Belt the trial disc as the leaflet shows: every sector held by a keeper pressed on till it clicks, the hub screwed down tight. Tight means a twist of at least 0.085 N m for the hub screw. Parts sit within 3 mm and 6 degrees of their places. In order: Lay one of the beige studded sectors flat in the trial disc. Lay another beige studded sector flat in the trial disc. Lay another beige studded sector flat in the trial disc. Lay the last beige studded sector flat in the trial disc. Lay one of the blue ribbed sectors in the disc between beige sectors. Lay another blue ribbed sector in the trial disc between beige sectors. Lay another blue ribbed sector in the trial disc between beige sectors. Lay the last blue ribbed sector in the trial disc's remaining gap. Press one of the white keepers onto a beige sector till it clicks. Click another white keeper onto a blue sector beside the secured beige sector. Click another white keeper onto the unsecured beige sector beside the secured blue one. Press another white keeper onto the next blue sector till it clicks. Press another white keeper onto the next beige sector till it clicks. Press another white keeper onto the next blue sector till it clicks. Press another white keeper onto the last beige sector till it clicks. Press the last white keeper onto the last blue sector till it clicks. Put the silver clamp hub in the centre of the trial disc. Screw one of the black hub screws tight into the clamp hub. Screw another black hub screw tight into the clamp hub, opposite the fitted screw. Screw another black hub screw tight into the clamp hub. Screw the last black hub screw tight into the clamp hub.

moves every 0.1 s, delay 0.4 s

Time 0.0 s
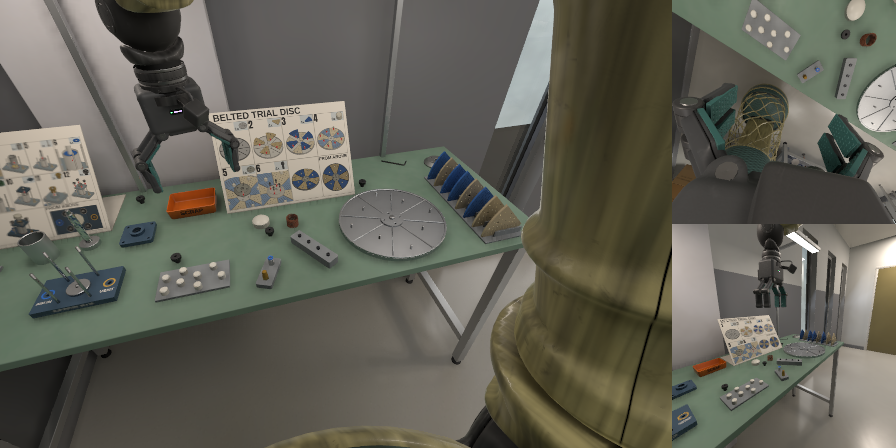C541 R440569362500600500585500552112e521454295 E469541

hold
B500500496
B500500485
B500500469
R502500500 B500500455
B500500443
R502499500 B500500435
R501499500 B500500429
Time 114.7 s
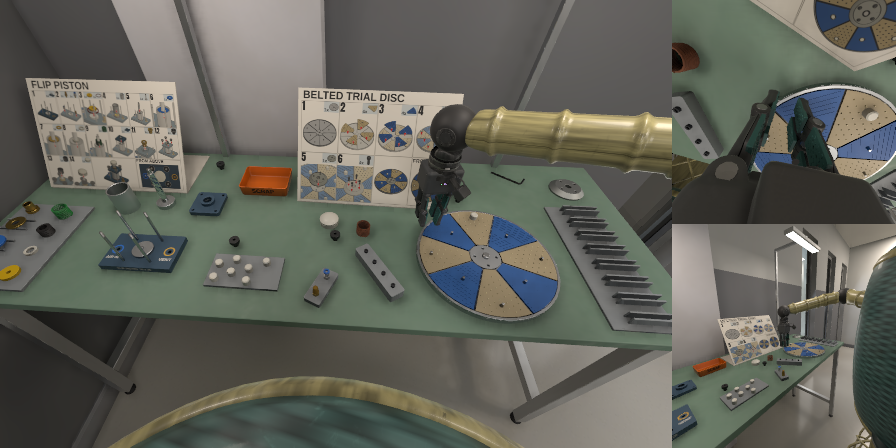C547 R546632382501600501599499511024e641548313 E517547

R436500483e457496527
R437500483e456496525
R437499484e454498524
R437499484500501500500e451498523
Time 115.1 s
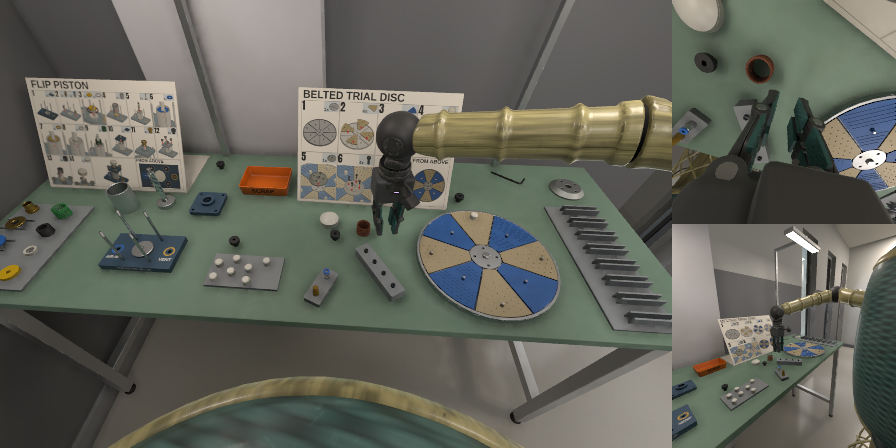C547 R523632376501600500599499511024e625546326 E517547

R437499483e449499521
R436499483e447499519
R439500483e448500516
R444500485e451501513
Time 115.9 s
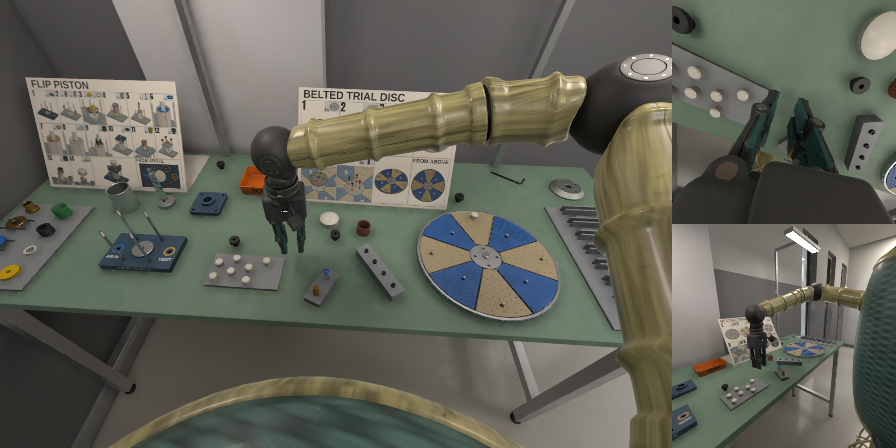C547 R469632361501600500599499510024e581544343 E517547

hold
hold
hold
R500500500
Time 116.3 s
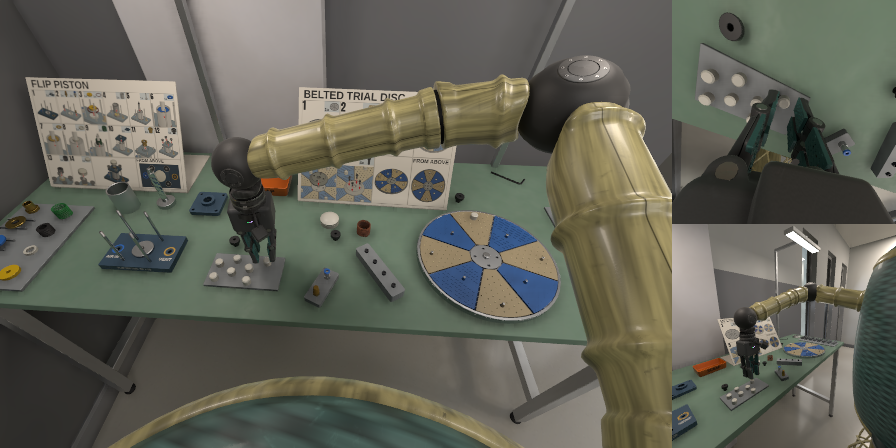C547 R459635358501600500599499510024e573546345 E517547

hold
hold
R501500500
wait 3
R500507499
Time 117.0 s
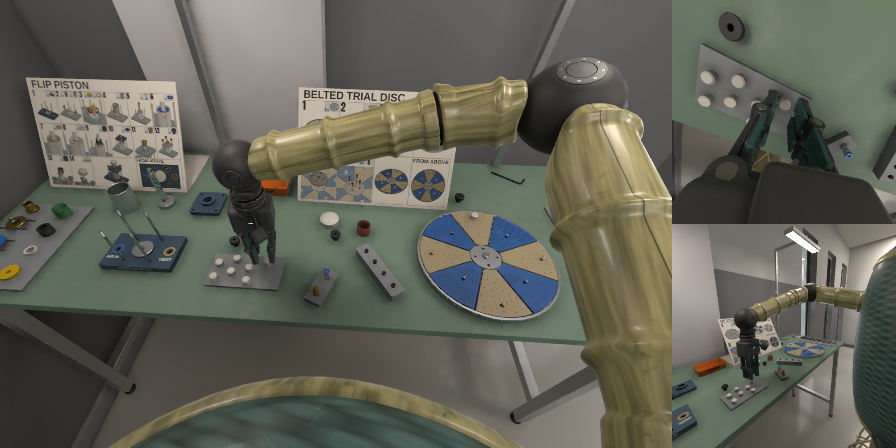C547 R459635358500600500599500510024e574546345 E517547

R500514499
R500516499e500509502
R500513500e500510502
R500508500
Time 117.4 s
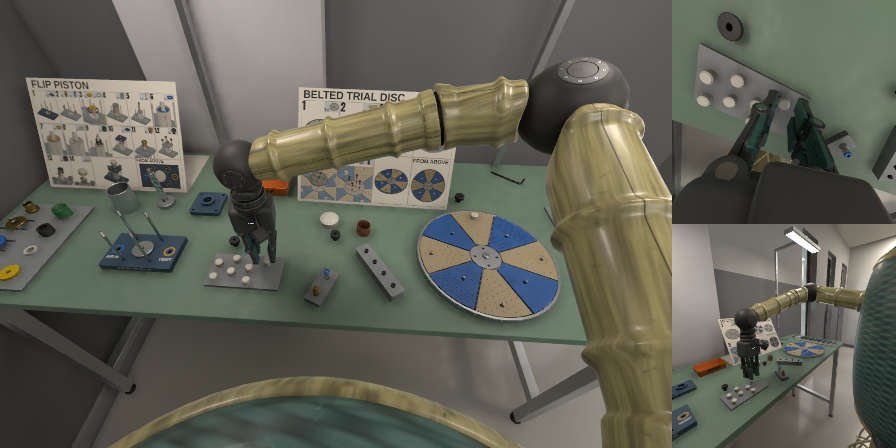C547 R459636358500600500599500510024e574547345 E517547

hold
hold
R500500500500500500476
hold
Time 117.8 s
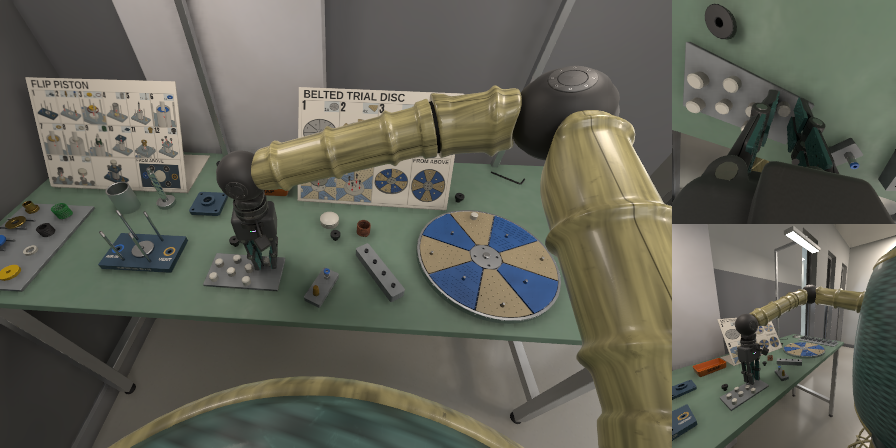C547 R459642358500600500599500510024e573550346 E517547

hold
hold
R500498499
R500491500
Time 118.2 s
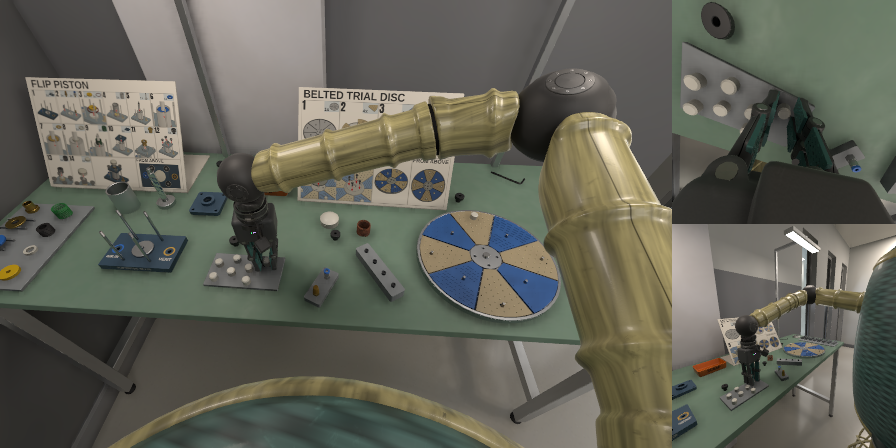C547 R459642358500600500599500510014e573550346 E517547

R502483500
R512476502e515488495
R525474505e528487492
R543483508e543492489
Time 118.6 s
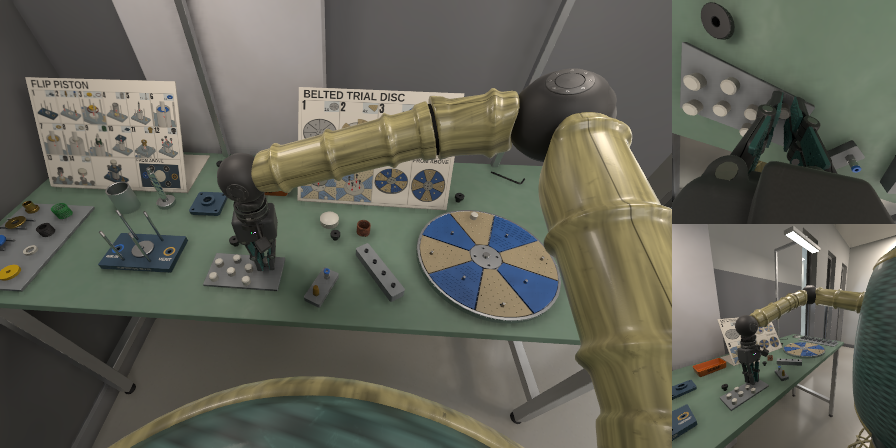C547 R459641358500600500599500510014e574549345 E517547

R557494510e552498486
R563500512e558499482
R564501512e555500480
R563500511e555501477
